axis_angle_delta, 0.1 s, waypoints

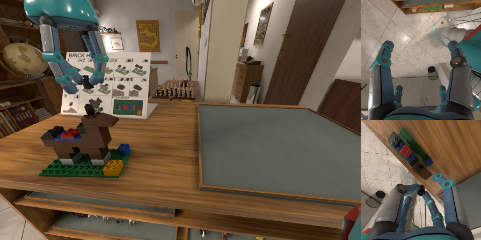R 448 -52 1052, 1 1 -100, -59 -81 -1, 10, tips 0 -11 123, 39 0 128, 0 12 123, -39 0 129. L 306 326 1307, 0 0 -100, 0 -100 0, 126, tips 0 73 123, 73 0 123, 0 -73 123, -73 0 123. Base. Head -35 28. Camera 151 -52 1093, 72 -51 -46, -58 -82 0

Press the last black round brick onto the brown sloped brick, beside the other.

right position: 1.2 1.6 -0.6; rotation: -0.48 -0.84 0.27 0.4; gripper: 0.0; thumb: 0.0 1.2 -0.7; index: 0.0 0.0 0.0; middle: 0.0 -1.7 -1.0; ring: 0.0 0.0 0.0
left position: 0.0 -0.1 0.0; rotation: 0.59 -0.79 0.15 0.3
base: 0.0 0.0 0.0
head: 0.9 0.1
